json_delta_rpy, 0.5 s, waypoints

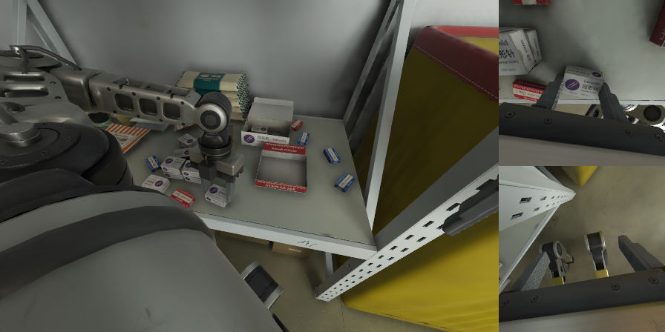R 330 -87 728, 0 0 -100, 0 -100 0, 110. L 232 317 537, -14 -6 -99, 36 -93 0, 55. Base. Head 47 46. Camera 95 59 921, 48 51 -72, 73 -69 0

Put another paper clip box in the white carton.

{"left": {"position": {"x": 37.4, "y": 8.6, "z": 55.9}, "rotation": {"roll": 0.0, "pitch": -0.2, "yaw": 1.8}, "grip": 0.47}, "base": {"forward": -0.3, "left": 0.0, "turn_left": 0.0}}
